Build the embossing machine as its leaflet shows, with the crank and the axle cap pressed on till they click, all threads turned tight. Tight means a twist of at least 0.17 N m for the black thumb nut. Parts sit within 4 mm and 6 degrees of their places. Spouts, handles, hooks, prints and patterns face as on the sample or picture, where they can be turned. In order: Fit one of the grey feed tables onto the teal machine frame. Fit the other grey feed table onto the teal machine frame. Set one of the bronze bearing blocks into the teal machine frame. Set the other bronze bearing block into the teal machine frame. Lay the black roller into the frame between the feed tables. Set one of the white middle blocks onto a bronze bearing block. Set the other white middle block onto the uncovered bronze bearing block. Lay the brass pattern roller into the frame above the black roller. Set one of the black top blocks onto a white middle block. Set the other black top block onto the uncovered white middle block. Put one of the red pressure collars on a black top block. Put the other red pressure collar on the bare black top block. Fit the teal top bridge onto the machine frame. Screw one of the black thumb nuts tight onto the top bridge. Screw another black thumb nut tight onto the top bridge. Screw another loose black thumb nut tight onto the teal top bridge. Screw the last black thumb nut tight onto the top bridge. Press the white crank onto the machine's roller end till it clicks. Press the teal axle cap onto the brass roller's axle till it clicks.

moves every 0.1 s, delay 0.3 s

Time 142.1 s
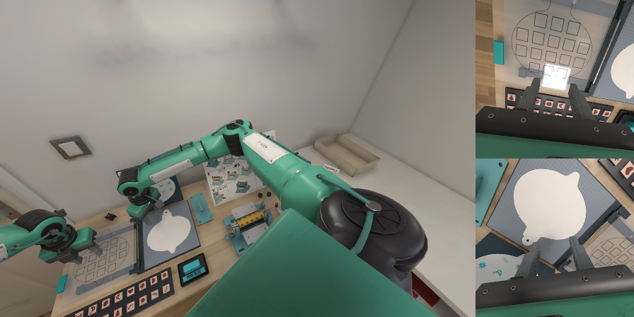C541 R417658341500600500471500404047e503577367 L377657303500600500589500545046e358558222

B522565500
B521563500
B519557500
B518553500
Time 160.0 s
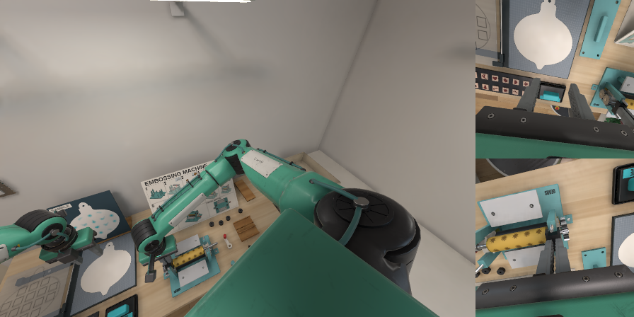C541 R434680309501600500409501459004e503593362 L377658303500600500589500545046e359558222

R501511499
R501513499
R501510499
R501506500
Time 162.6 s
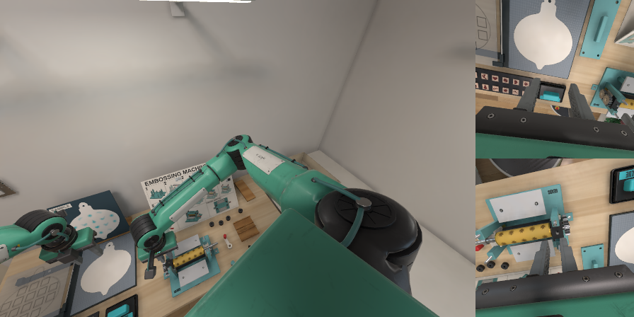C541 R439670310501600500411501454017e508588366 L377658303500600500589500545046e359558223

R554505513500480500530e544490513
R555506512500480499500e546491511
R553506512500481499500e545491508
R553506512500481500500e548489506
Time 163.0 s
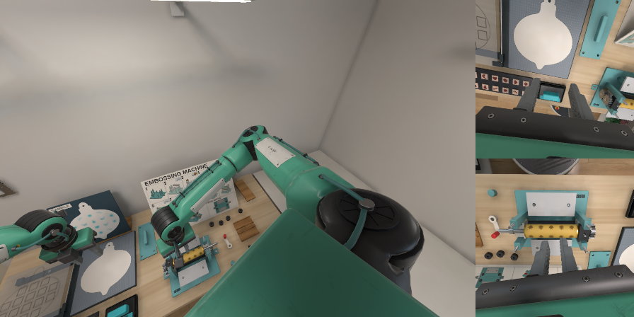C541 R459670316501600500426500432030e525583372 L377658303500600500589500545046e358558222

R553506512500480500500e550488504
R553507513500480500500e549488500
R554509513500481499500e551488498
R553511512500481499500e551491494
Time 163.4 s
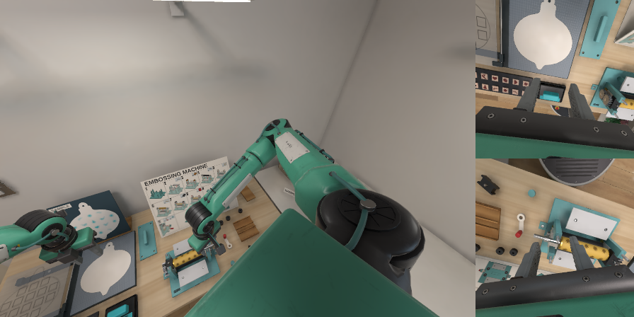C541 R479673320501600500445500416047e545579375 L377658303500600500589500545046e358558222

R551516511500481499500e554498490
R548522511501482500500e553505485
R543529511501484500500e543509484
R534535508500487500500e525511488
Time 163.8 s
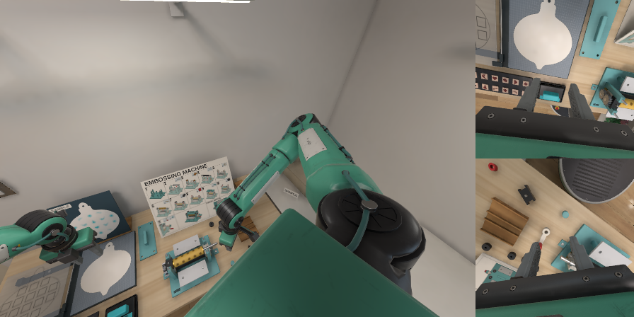C541 R503678327501600499475500403047e568576373 L377658303500600500589500545046e358558222

R521535505500492500500e511515492
R510530502501496500500e502516496
R503521500e495513499
R501512499e494508500
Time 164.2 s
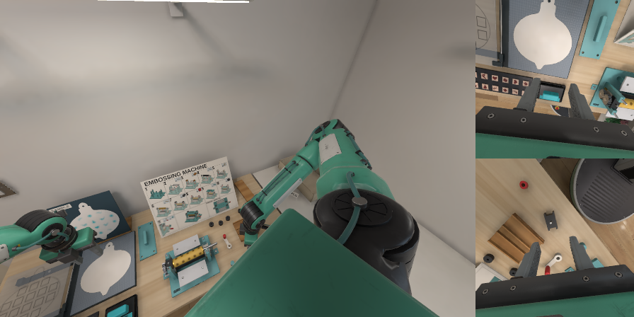C541 R517691330501600500493500400047e581580367 L377658303500600500589500545046e358559223

R500506499500500500500
hold
hold
hold
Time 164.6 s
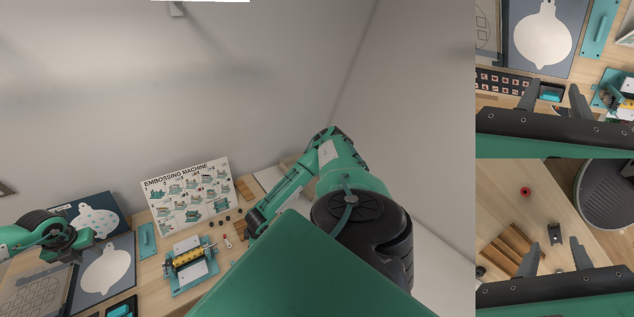C541 R520699331502600500495500400047e580584367 L377658303500600500589500545046e358558222

hold
hold
hold
R499498498
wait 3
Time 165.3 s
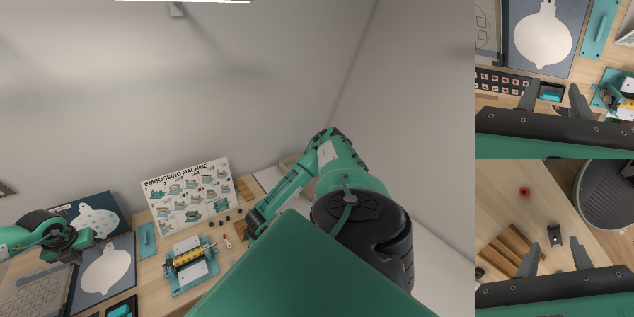C541 R519699331502600500495500400047e580584367 L377658303500600500589500545046e358558223

R500505499500500500473
R500510499
R500514499501501500500
R499514499
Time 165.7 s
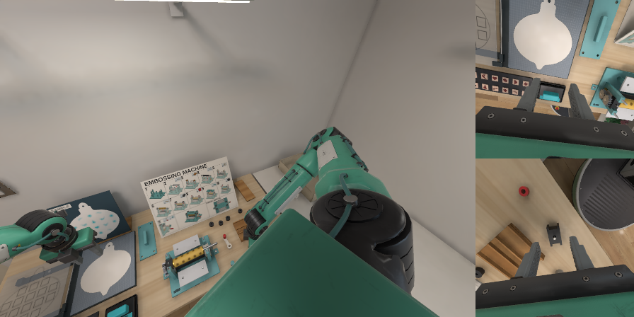C541 R519700331502600500495500400037e579585367 L377658303500600500589500545046e358559223

R499511499
R500506499
R501502499
hold
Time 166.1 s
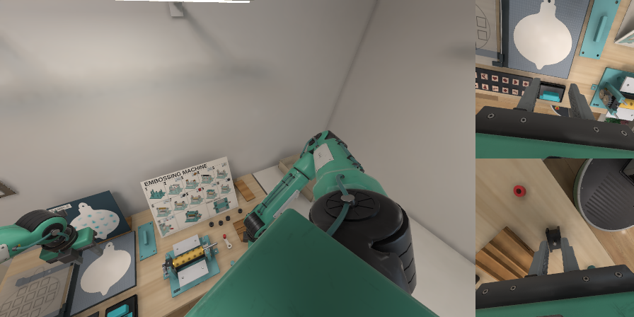C541 R519706331502600501494501400020e577588367 L377658303500600500589500545046e358558222

hold
R500499499500500500480
hold
hold
hold
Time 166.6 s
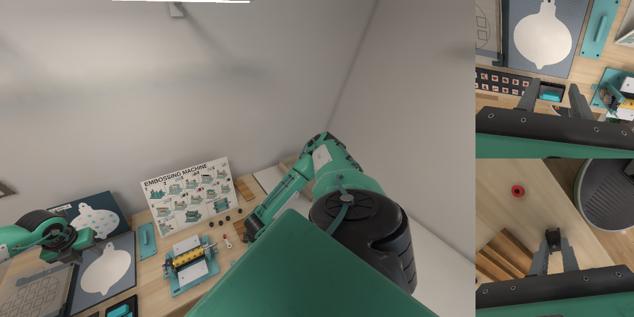C541 R519706331502600501494501400020e576589367 L377658303500600500589500545046e358558223

R500497499500501500500
R500491499500502500500
R499482499500505500500
R496471498500509500500
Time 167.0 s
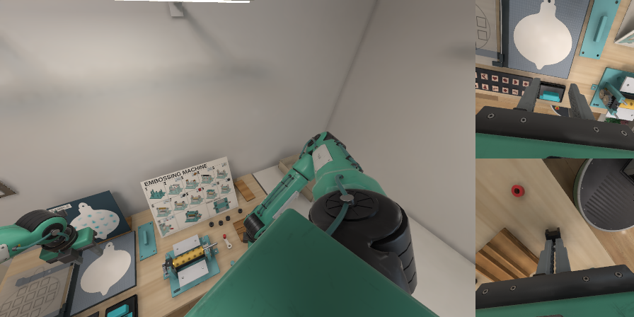C541 R519706331502600501493501400004e577589367 L377658303500600500589500545046e358558222

R489465497500512500500
R482462497500515500500e498489504
R474464496500517500500e489492507
R469468495500518500500
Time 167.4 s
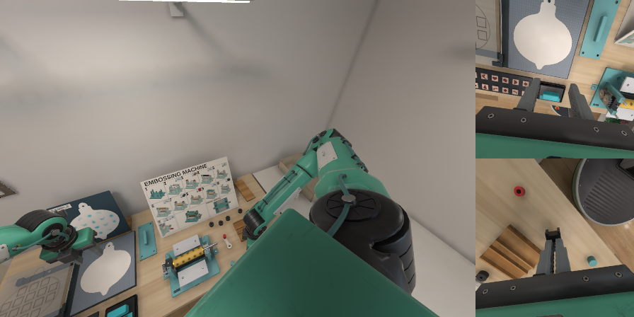C541 R517696331501600500482501402004e580585366 L377658303500600500589500545046e358559223

R466472494500518500500
R465476494500518500500
R463478494500518500500
R462479495500518500500
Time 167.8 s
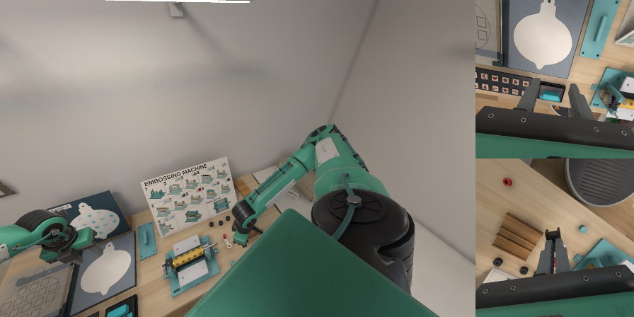C541 R504682329501600500457501410004e575583369 L377658303500600500589500545046e358559223

R462479495500518500500
R462479494500518500500e463503506
R463481494500517500500e463502505
R464484495500517500500e465504503
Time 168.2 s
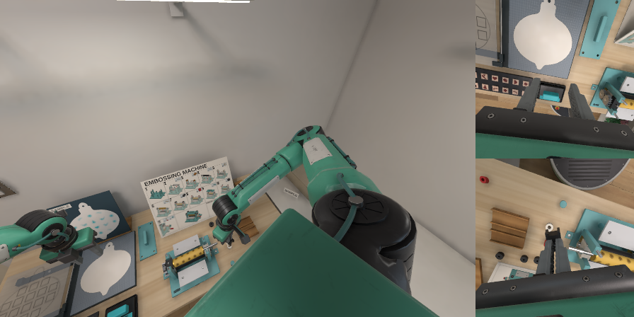C541 R486672327502600500432501426004e562586372 L377658303500600500589500545046e358558222

R469491495500517501500e470506500
R475499496501516501500
R484506497500513501500
R491511498500509500500
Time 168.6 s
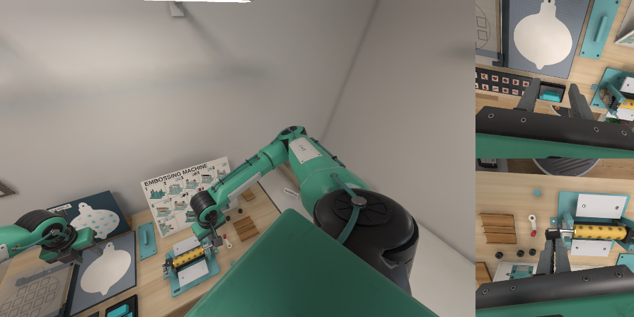C541 R472667325502600500416501446004e548587373 L377658303500600500589500545046e358558222

R497511499500506500500
R500509500500504500500
R500505499
hold
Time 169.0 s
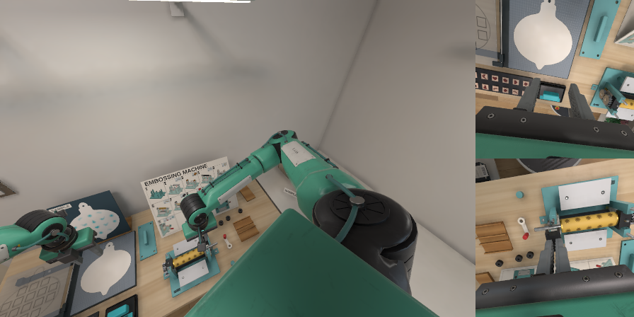C541 R468671325502600500410502456004e543591372 L377658303500600500589500545046e358558222

hold
hold
hold
hold
R502499500
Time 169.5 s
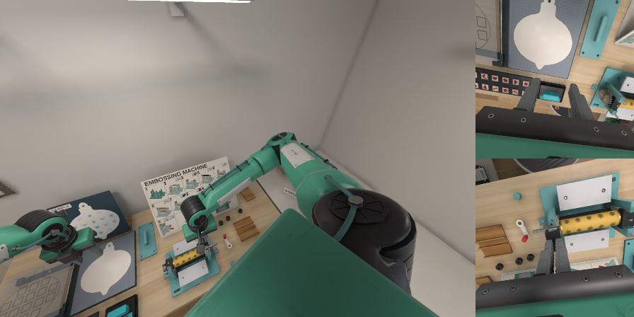C541 R468672325502600500410501457004e543592372 L377658303500600500589500545046e358558222

hold
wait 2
R501504499
R501509498500501500500
R501512498
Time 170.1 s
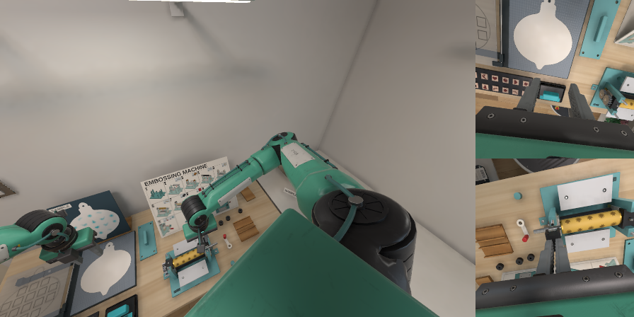C541 R468672325502600500410501457004e543592372 L377658303500600500589500545046e358558222

R500511499
R500509499
R500507499
R501505499
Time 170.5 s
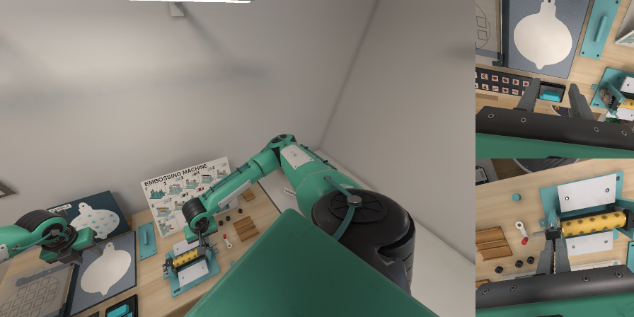C541 R468677325502600500409502458004e543594371 L377658303500600500589500545046e358558222

R501504499
hold
hold
hold
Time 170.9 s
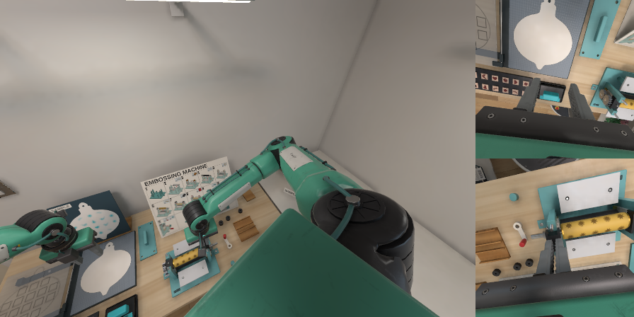C541 R468680325502600500409501458004e543596370 L377658303500600500589500545046e358558222

R501503498
R501508499
R501512499
R500513499
R500510499e496503499
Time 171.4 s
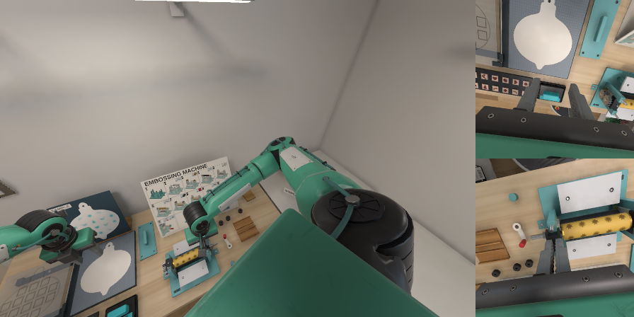C541 R468681325502600500409501458004e543597370 L377658303500600500589500545046e358558222

R501506499e497500500
hold
hold
hold
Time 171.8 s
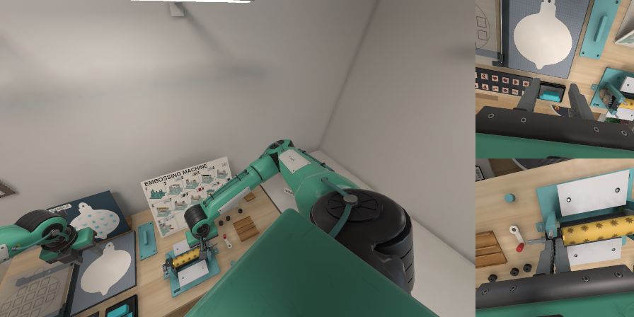C541 R468686325502600500409502458004e542598369 L377658303500600500589500545046e358558222

R500500499500500500513
hold
hold
hold
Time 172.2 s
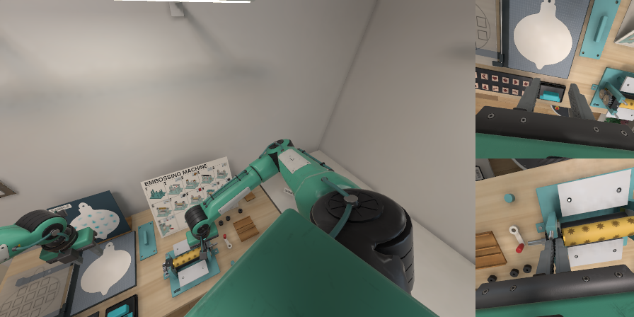C541 R468686325502600500409502458017e542598369 L377658303500600500589500545046e358558222

R501496499
R501491499
R501482499
R501472499
R503469500
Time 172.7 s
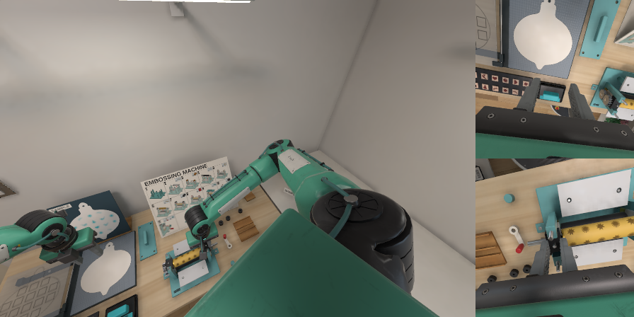C541 R468686325502600500409502458017e542598370 L377658303500600500589500545046e358558222

R507472502
R515481505
R526490510e526486503
R536498515e537486501
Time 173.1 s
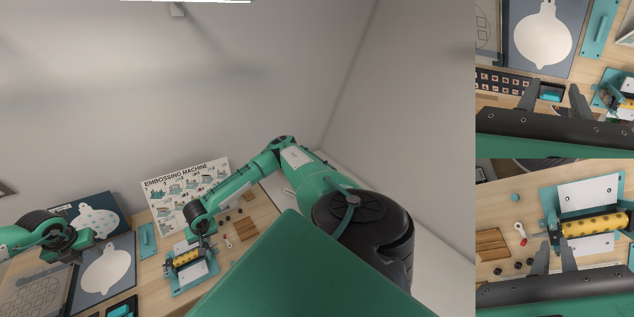C541 R469673325502600500409501458017e545593371 L377658303500600500589500545046e358558222

R543506519e546487498
R546512520500500500530e548489494
R547514520e548487492
R546514520
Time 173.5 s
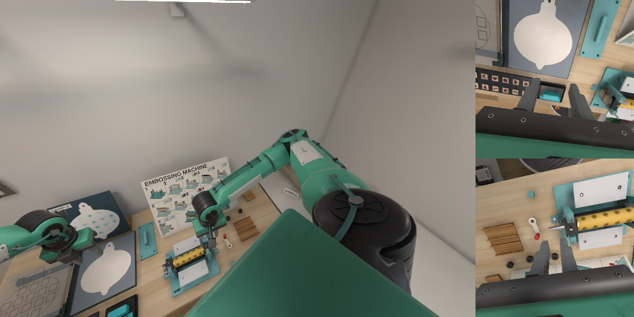C541 R481671330502600500409501458017e560587372 L377658303500600500589500545046e358558222

R547514520
R547514520
R547514520
R547514520500499500500
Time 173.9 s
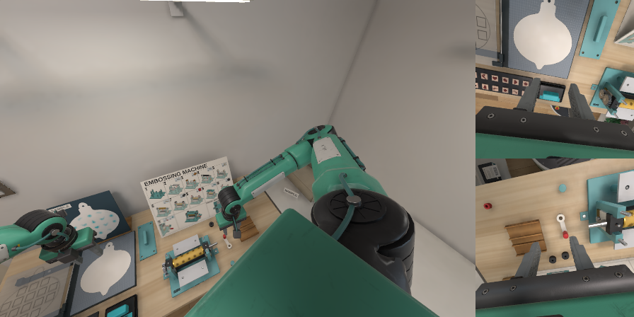C541 R503678340501600499409501458047e581581367 L377658303500600500589500545046e358558222

R546513519
R546513520
R546514520
R546515521
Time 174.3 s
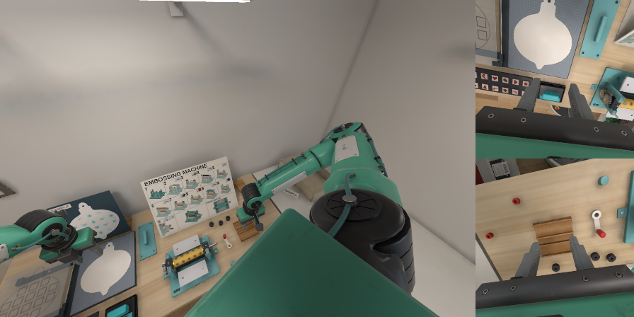C541 R523684350501600499410501457047e597575360 L377658303500600500589500545046e358558222

R545515519
R544516518
R539519516
R528520512
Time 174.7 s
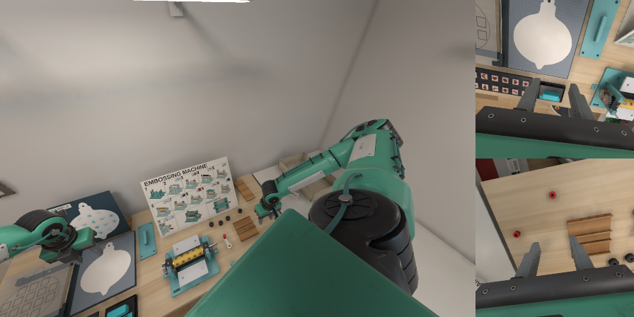C541 R542691359501600499410501457047e606569354 L377658303500600500589500545046e358558222

R517520507
R507516503
R502510500
R500505499500500500500
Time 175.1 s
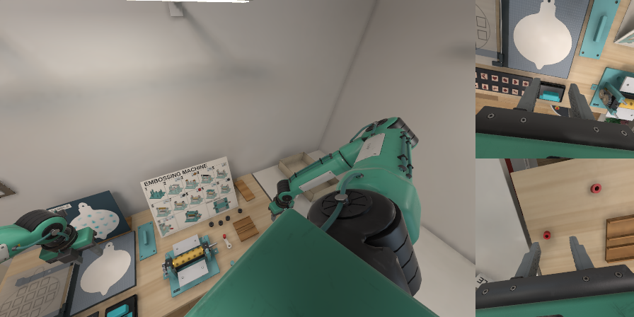C541 R554698364501600499410501457047e608569353 L376658303500600500589500545046e358558223

hold
R500499498
hold
hold
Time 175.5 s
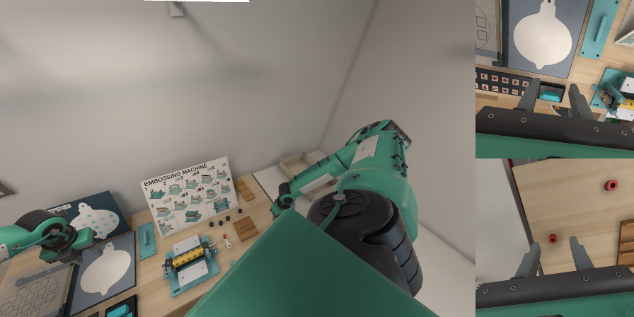C541 R556702365501600499410501457047e606571354 L377658303500600500589500545046e358558222

hold
hold
hold
R499499498
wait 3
R501504500500500500481e494501505
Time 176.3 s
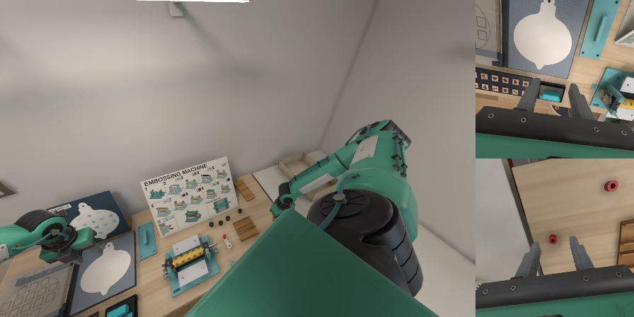C541 R555702364501600499410501457047e606571354 L377658303500600500589500545046e358558222

R502509502501500500500
R501513503
R502514501
R501511500
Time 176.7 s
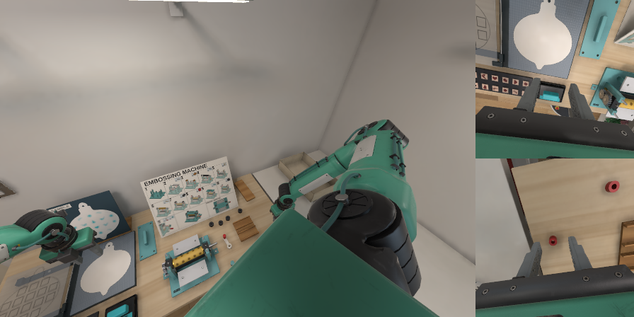C541 R556705365501600500410501457028e605571355 L377658303500600500589500545046e358558223

R501506499
R500502499
R500500499
hold
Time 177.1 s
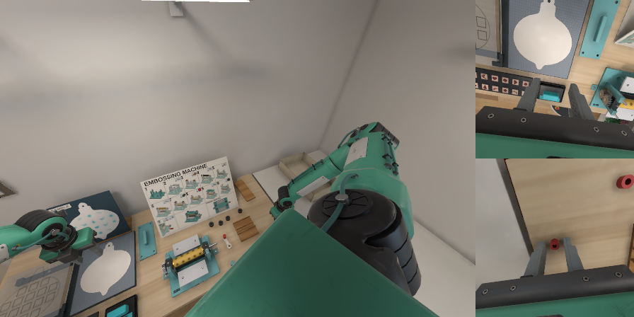C541 R557710366501600500410501457028e602574356 L377658303500600500589500545046e358558222

R500499499500500500472
hold
hold
hold
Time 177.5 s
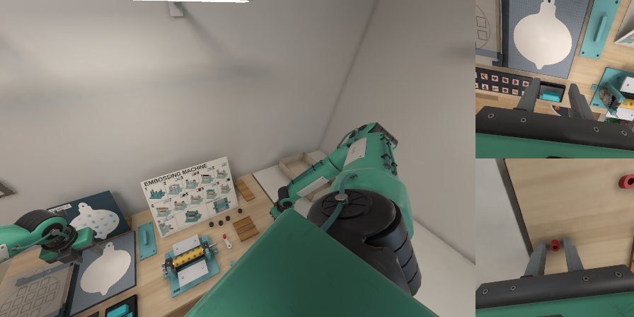C541 R557710366501600500410501457016e602574356 L377658303500600500589500545046e358558222

R500498498
R500493498
R499486498
R495475497
R490467494
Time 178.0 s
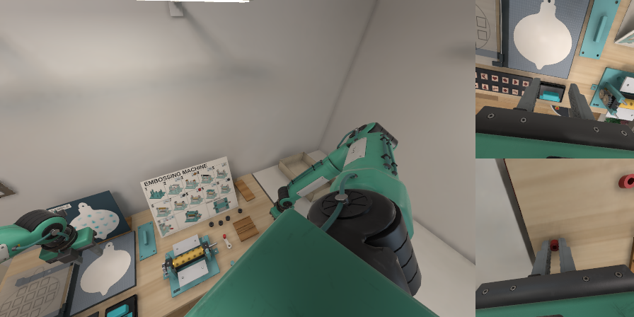C541 R556709366501600500410501457014e602574356 L377658303500600500589500545046e358558222

R480465489
R469467484
R460473480
R456478479
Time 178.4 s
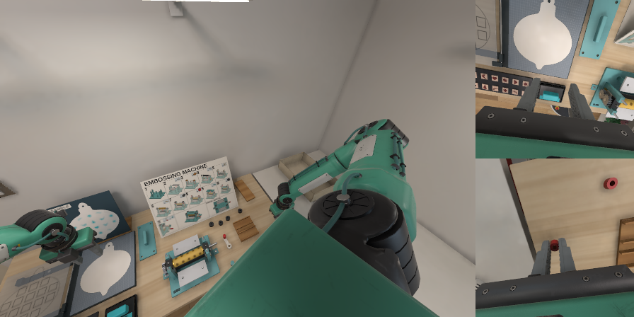C541 R552697364501600500410501457014e607568353 L377658303500600500589500545046e358558222

R453483478
R454486477
R453487476e469515519
R454486476
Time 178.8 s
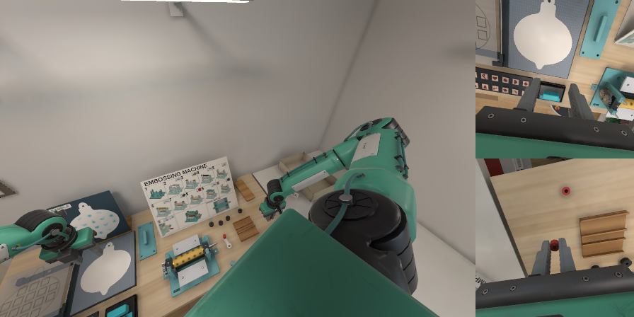C541 R534688355501600500410501457014e603571357 L377658303500600500589500545046e358558223

R453486477
R453487476
R453487477
R453487477e453516515
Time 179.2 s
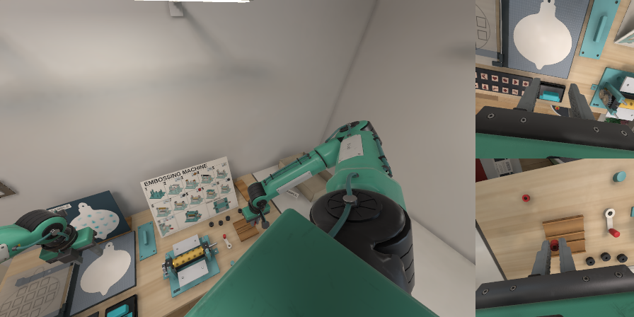C541 R516683347501600500410501457014e589578364 L377658303500600500589500545046e358558222

R453487477e450513514
R453487477
R453487477
R455489477
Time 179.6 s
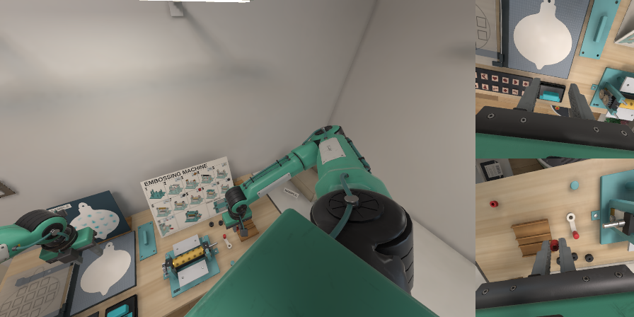C541 R496678338501600500410501457014e571585370 L377658303500600500589500545046e358558222

R461493480
R468499484
R478506489
R487510493e481507498
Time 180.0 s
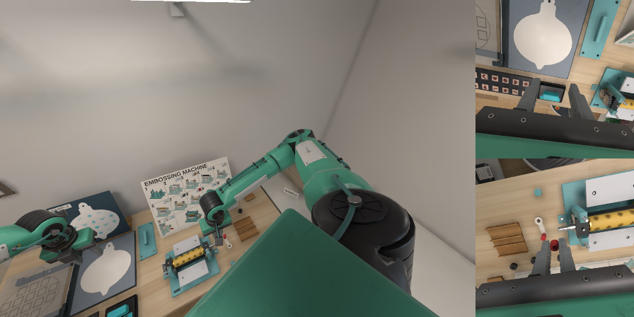C541 R477674329502600500410501457014e551591372 L377658303500600500589500545046e358558222

R495510497 L501499499
R499507499
hold
hold
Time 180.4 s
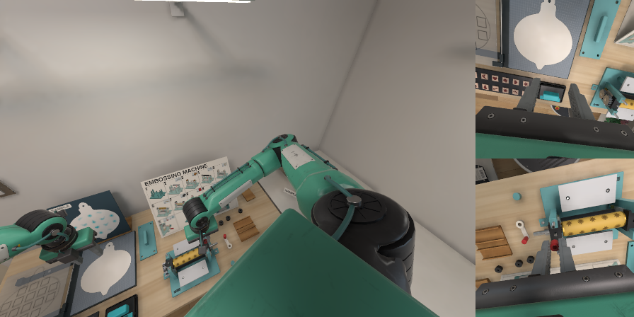C541 R468677325501600500410501457014e543594371 L377658303500600500589500545046e358558222

hold
hold
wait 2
R502500499
hold
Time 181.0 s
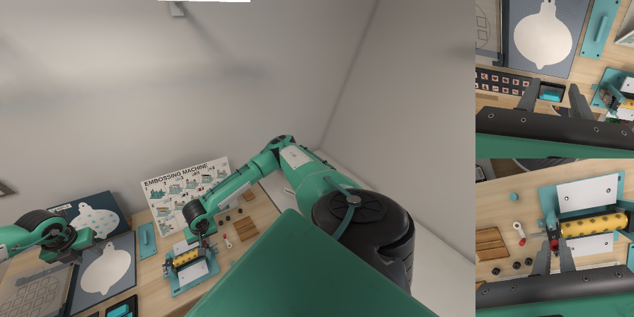C541 R468678325501600500410501457014e543594371 L377658303500600500589500545046e358558222

R501499499
hold
R500500499
R501503499
R501507499
R501509499
R500509499
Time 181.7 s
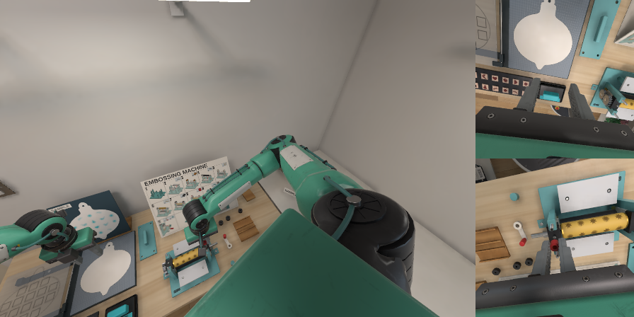C541 R468678325501600500410501457014e543595371 L377658303500600500589500545046e358558222

R500507500501501500500
R501506500
R501506499500500500500
R501506499
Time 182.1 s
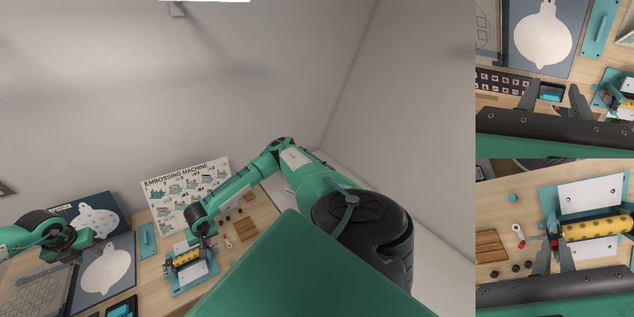C541 R468682325501600500409501458014e543597370 L377658303500600500589500545046e358558222

R500505499
R500503499
R500501499
hold
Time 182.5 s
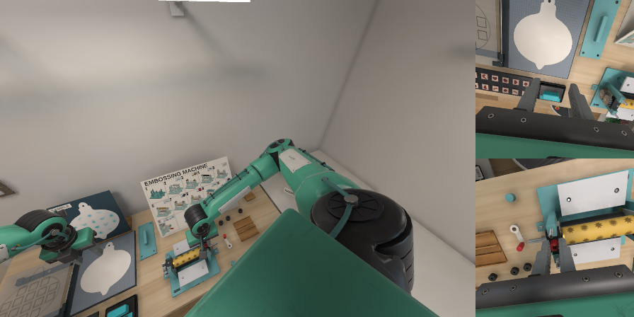C541 R468685325502600500409501458014e542598369 L377658303500600500589500545046e358558222

hold
R501500499500500500511
hold
hold
hold
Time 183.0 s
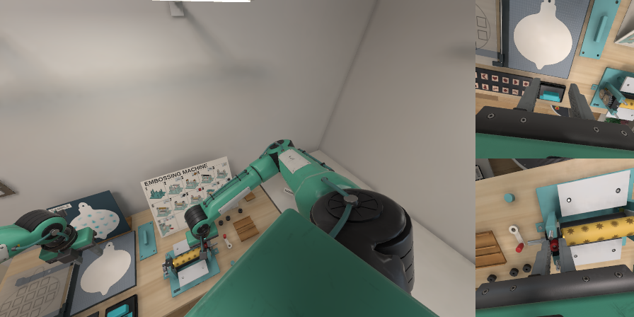C541 R468685325502600500409501458025e542598369 L377658303500600500589500545046e358558222

R500496499
R500491499
R501482500
R502472500e499485505
R504469499
